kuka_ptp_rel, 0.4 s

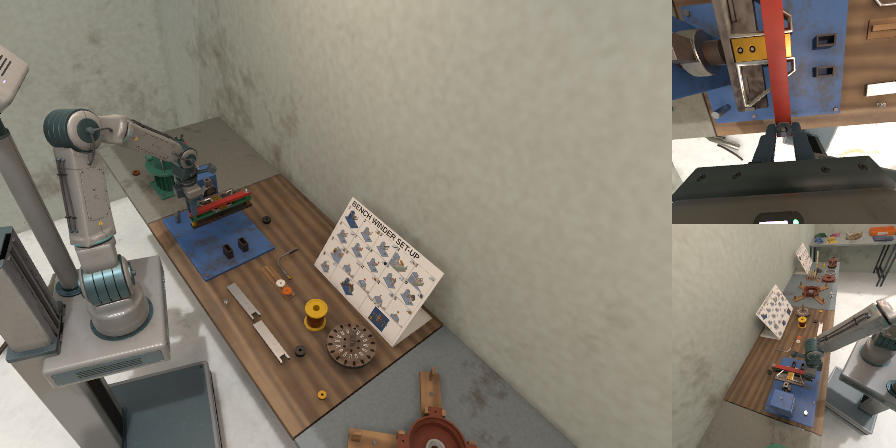R joints -96 22 -48 120 23 47 15, 294 337 1015, 0 0 -100, 33 -94 0, 22. Torso joints 558. Base. Camera 311 -853 2033, 30 67 -68, 94 -33 9

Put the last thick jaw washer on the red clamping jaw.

PTP_REL {A1 0.03, A2 0.09, A3 0.07, A4 -0.05, A5 0.10, A6 0.00, A7 0.01}
GRIP(31.8)
